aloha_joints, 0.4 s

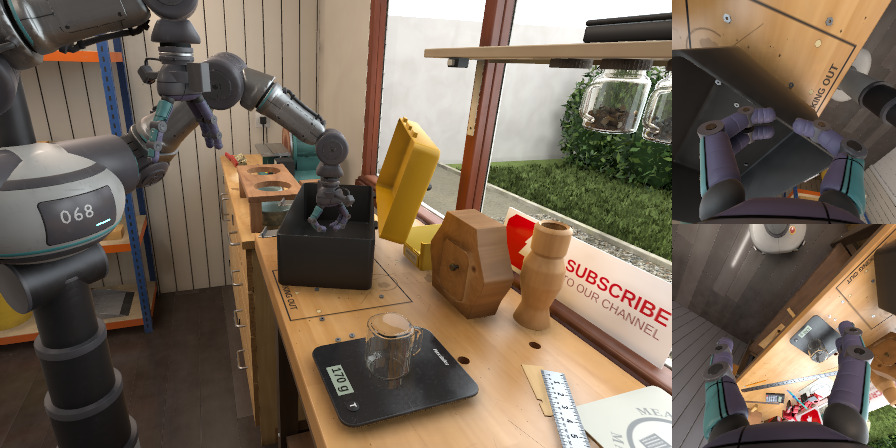R joints 143 -12 56 41 155 106 135, 325 23 357, 0 0 -100, 0 100 0, 83, tips 0 -50 96, 8 49 97, -8 49 97. L joints 137 10 -25 84 13 -54 27, 364 334 142, 0 0 -100, -51 -86 0, 13, tips 0 12 84, 8 -12 85, -8 -12 85. Torso joints 390. Camera 722 -346 462, -42 83 -37, 89 46 3
[2.383, 0.173, -0.432, 1.464, 0.219, -0.934, 0.469, 0.16, 0.000, 0.012, 0.084, 0.008, -0.012, 0.085, -0.008, -0.012, 0.085, 2.490, -0.201, 0.970, 0.717, 2.701, 1.850, 2.358, 1.00, 0.000, -0.050, 0.096, 0.008, 0.049, 0.097, -0.008, 0.049, 0.097, 0.390]

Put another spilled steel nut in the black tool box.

[2.274, -0.031, -0.338, 1.391, 0.340, -0.949, 0.750, 0.15, 0.000, 0.012, 0.084, 0.008, -0.011, 0.085, -0.008, -0.012, 0.085, 2.489, -0.202, 0.970, 0.715, 2.701, 1.851, 2.358, 1.00, 0.000, -0.050, 0.096, 0.008, 0.049, 0.097, -0.008, 0.049, 0.097, 0.390]
